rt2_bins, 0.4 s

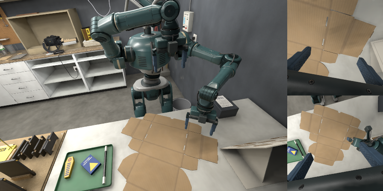R 416 26 452, 0 0 -100, 0 100 0, 110. L 530 152 134, 14 -12 -98, 48 87 -4, 110. Base. Camera 926 -128 711, -79 4 -61, 13 99 -10

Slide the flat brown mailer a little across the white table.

0 128 128 128 128 128 128 0 135 125 129 135 121 122 0 128 128 128
